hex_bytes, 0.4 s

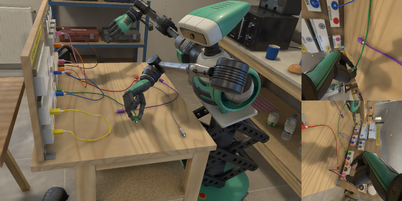R -159 393 1242, -71 70 7, -10 0 -100, 18, tips 15 23 124, 15 70 125, 6 43 74, -10 40 66, -21 39 60. L -8 530 798, 19 67 -72, 97 -3 22, 1, tips 15 -35 124, 17 -57 125, 6 -44 67, -10 -40 60, -21 -40 54. Base. Camera 569, 4 50 87, 100 -9 0

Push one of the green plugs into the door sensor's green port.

949B3A7637E27A17EFCE48008008008008008008008008008008008008008008007188AE51BAFE7C5B9AFFB8008008008008008008017F97E08017F97F47FD7F87F2800800800
